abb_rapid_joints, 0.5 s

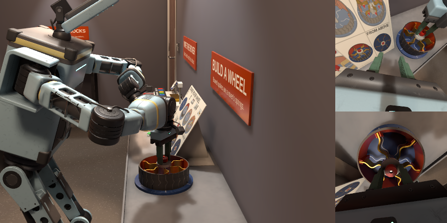R joints 87 36 -80 101 -107 90 95, 473 -165 93, 0 0 -100, -53 -85 0, 41. L joints 94 44 -97 135 -149 60 65, 423 61 158, 54 -46 -70, -64 -76 1, 44. Torso joints 467. Camera 496 -1443 630, -1 96 -27, 100 1 0
T_ROB_R: MoveAbsJ [87.5,36.5,-80.2,101.1,-106.9,90.4,95.3], vmax, fine, tool0;
T_ROB_R: g_MoveTo 40.9;
T_ROB_L: MoveAbsJ [94.4,44.3,-97.1,134.6,-149.2,59.8,64.5], vmax, fine, tool0;
T_ROB_L: g_MoveTo 43.9;
Set_torso [467.3];

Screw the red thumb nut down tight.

T_ROB_R: MoveAbsJ [91.8,37.0,-85.6,101.2,-104.0,86.8,33.3], vmax, fine, tool0;
T_ROB_L: MoveAbsJ [94.6,44.4,-97.0,134.8,-149.0,60.0,64.5], vmax, fine, tool0;
Set_torso [466.5];
